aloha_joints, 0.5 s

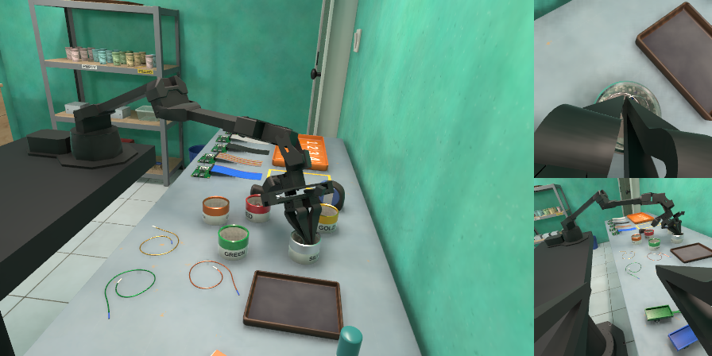R joints -2 -15 143 81 74 49, 307 -283 221, 14 95 -29, 99 -12 9, 66. L joints 23 67 25 20 61 141, 675 148 41, 31 -45 -84, -83 -56 0, 2. Camera 624 -410 407, -6 91 -40, 99 10 7
[0.395, 1.165, 0.443, 0.348, 1.062, 2.465, 0.02, -0.026, -0.257, 2.491, 1.408, 1.294, 0.855, 1.00]

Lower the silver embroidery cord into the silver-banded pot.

[0.407, 1.200, 0.385, 0.316, 1.097, 2.490, 0.02, -0.026, -0.257, 2.491, 1.408, 1.294, 0.855, 1.00]
